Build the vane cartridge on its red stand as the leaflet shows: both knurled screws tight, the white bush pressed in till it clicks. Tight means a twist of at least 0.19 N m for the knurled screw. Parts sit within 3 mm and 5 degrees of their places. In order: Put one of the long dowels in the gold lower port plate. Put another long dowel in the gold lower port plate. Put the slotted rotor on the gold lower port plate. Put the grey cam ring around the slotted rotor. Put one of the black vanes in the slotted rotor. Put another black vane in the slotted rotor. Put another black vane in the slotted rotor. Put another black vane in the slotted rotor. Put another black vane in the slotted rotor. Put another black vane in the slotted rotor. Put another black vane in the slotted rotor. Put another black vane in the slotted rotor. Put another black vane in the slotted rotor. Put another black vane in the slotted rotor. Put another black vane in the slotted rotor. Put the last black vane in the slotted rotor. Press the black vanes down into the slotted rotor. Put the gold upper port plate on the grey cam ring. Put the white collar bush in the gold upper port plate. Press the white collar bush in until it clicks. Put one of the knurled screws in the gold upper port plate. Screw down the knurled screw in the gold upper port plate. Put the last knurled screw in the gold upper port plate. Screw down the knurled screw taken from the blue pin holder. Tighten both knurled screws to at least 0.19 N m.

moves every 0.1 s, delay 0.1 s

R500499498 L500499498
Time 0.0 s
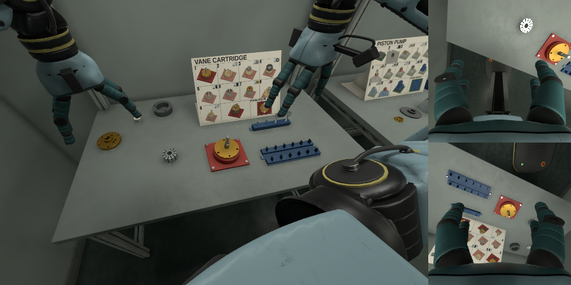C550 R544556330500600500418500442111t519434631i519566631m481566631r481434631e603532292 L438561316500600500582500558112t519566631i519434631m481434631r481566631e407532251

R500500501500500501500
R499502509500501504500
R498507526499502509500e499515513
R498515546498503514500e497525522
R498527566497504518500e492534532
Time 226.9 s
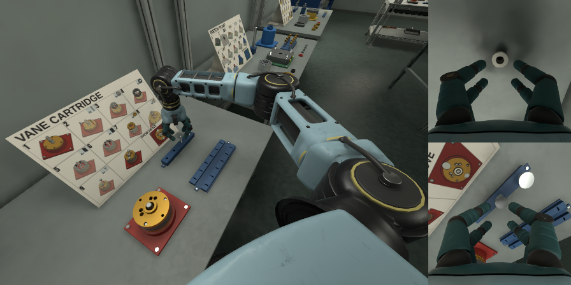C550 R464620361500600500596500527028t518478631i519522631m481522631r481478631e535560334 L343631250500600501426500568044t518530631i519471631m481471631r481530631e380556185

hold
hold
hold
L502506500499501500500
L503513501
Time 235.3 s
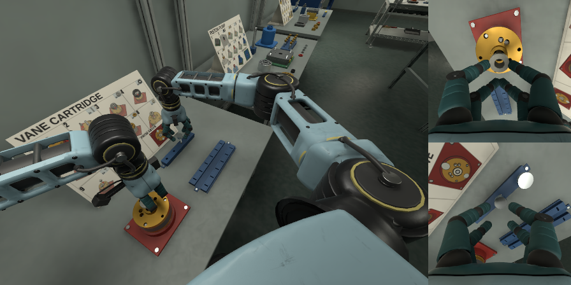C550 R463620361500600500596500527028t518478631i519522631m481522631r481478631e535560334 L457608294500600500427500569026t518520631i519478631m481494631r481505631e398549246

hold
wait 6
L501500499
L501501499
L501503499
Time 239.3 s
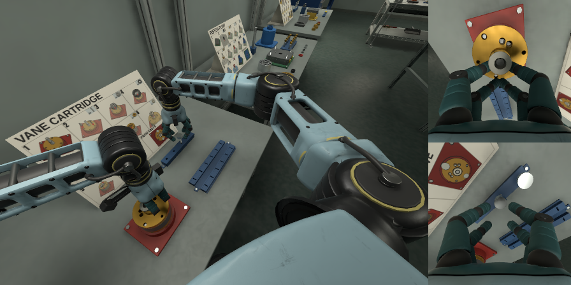C550 R463620361500600500596500527028t518478631i519522631m481522631r481478631e535560334 L457615294500600500427500569014t518516629i519485629m481495631r481505631e398552246

Lt500503500i500496500m500496500r500504500
Lt500506500i500493500m500492499r500508499
L499500498t500517501i500483501m500478499r500522499
Lt500514502i500486502m500480500r500520500
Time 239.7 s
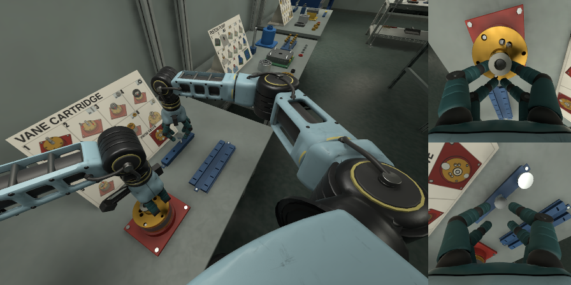C550 R463620361500600500596500527028t518478631i519522631m481522631r481478631e535560334 L457615294500600500427500569022t518519629i519481629m481491631r481509631e398552246

Lt500506502i500493502
Lt501498501
hold
Li500501500
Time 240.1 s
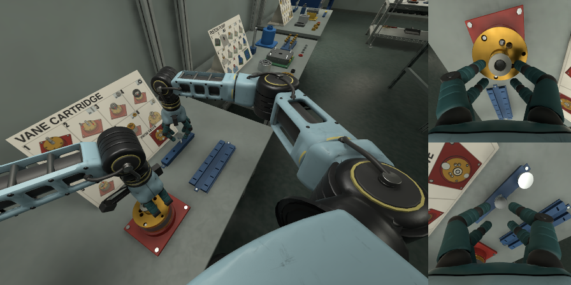C550 R463620361500600500596500527028t518478631i519522631m481522631r481478631e535560334 L457615293500600500427500569044t518530631i519470631m481472631r481528631e398552246

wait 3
L499498497
L496494493
L492491490
L491490488
L492491489
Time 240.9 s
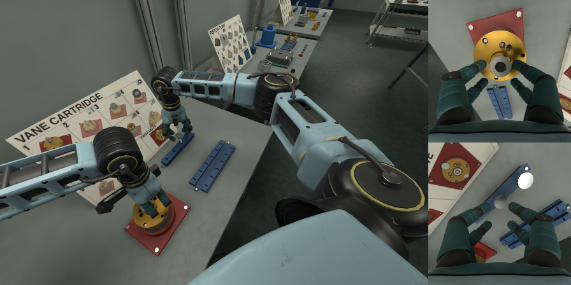C550 R463620361500600500596500527028t518478631i519522631m481522631r481478631e535560334 L456614292500600500427500569042t519529631i519471631m481471631r481529631e396552244

L495494492
hold
hold
hold
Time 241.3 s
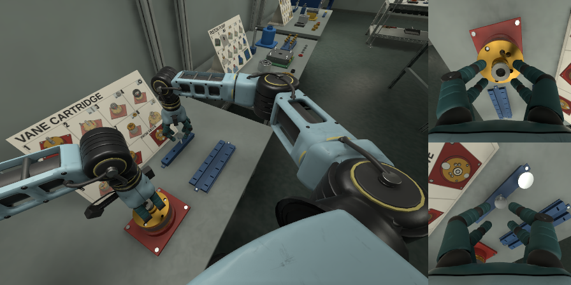C550 R464620361500600500596500527028t518478631i519522631m481522631r481478631e535560334 L454611290500600500427500569042t519529631i519471631m481471631r481529631e394551242

Lt500495500i500505500m500506500r500494500
hold
Lt500495500i500505500
Lt500494500i500506500m500506500r500494500
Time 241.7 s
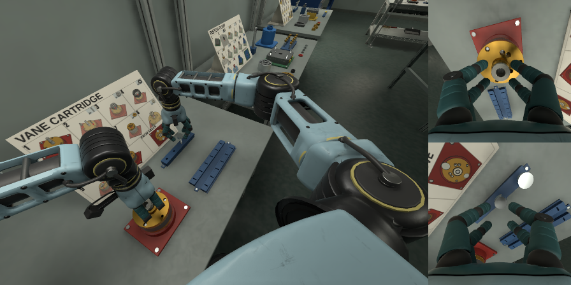C550 R463620361500600500596500527028t518478631i519522631m481522631r481478631e535560334 L454611289500600500427500569034t519525631i519474631m481475631r481524631e394551242

Lt500495500i500505500m500506500r500494500
Lt500494500i500505500m500506500r500494500
Lt500494500i500506500m500506500r500494500
Lt500494500i500505500m500506500r500494500
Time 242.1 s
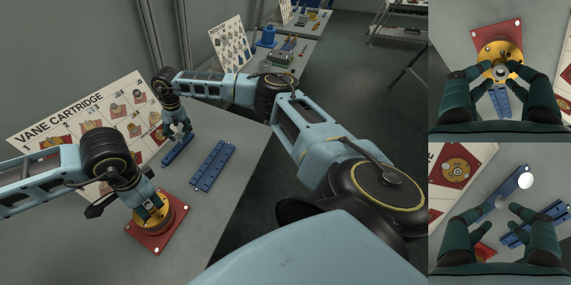C550 R463620361500600500596500527028t518478631i519522631m481522631r481478631e535560334 L454611289500600500427500569022t519518631i519480631m481482631r481518631e394551242

Lt500494500i500505500m500506500r500494500
Lt500494500i500505500m500506500r500494500
Lt500494500i500505500m500506500r500494500
Lt500494500i500505500m500506500r500494500
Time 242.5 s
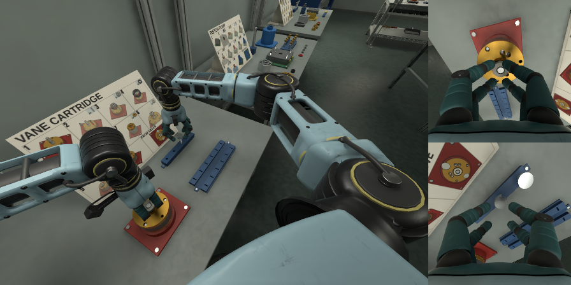C550 R463620361500600500596500527028t518478631i519522631m481522631r481478631e535560334 L454611289500600500427500569011t519512631i519485631m481487631r481512631e394551242

Lt500494500i500505500m500506500r500494500
Li500505500m500505500r500495500
Li500505500
Li500506499
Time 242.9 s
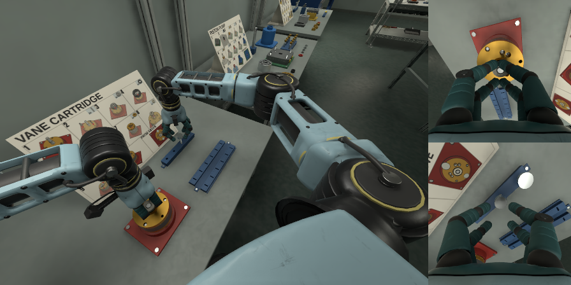C550 R463620361500600500596500527028t518478631i519522631m481522631r481478631e535560334 L454611289500600500427500569000t519505632i519491632m481493632r481507632e394551242

Lt500496498i500505498m500507497r500493497
Lt500494497i500508496m500510495r500490495
Lt500491496i500512494m500515493r500485493
Lt500487493i500519490m500521489r500480489
Li500520489m500522488r500478488
Li500518490m500520489r500480489
Li500520489m500521488r500479488
Lt499487493r500478487
L500500499
L500502499
L500504499
L500505499
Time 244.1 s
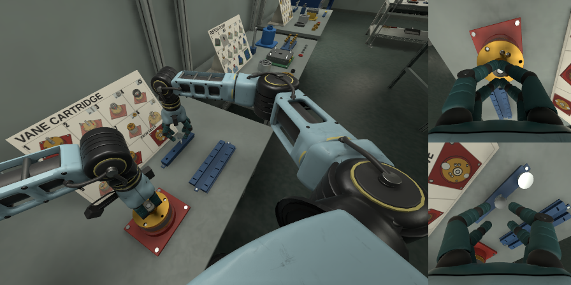C550 R463620361500600500596500527028t518478631i519522631m481522631r481478631e535560334 L454612290500600500427500569000t518503631i519493631m481495631r481505631e394551242

L500505499t500487493m500522487
L500506499i500521488
L500507499m500523487r500478487
L500500499i500522488m500523486r500477487
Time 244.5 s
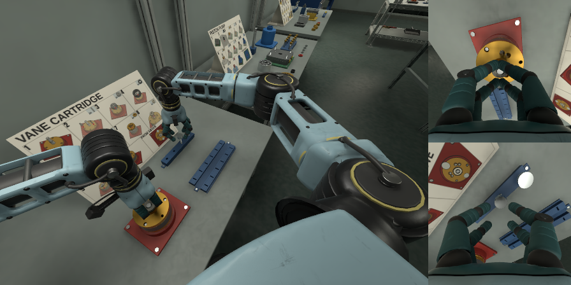C550 R463620361500600500596500527028t518478631i519522631m481522631r481478631e535560334 L454613290500600500427500569000t518503631i519493631m481495632r481505631e394551242

Lt500486492i500522487m500524485r500477486
hold
hold
Li500523487m500525485r500476486
hold
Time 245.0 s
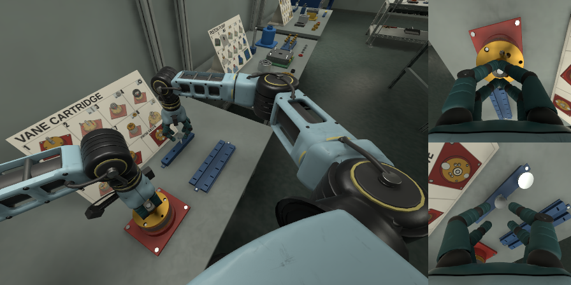C550 R463620361500600500596500527028t518478631i519522631m481522631r481478631e535560334 L454612290500600500427500569000t519503630i519493631m481495631r481505631e394551242

hold
Lm500524485
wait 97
R502507499 L496494496t500487493i500521488m500522487r500478487
R503514498 L489489492t500498497i500510494m500510493r500490494
R503518498 L476488485t500512500i500494499m500492499r500508499
R502516498 L462493478t500518501i500485501m500484500r500517500
